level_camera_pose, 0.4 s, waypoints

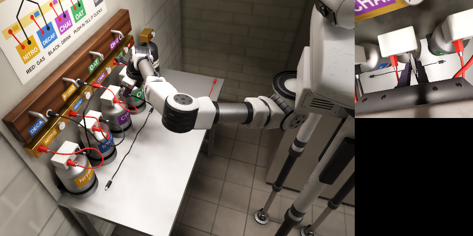R -242 750 866, -39 91 13, 34 1 94, 17. Base. Camera 987, -3 73 69, 100 4 0
R439688467461591513534501594017 B500500500

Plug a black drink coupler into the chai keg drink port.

R437688467461591513533501594000
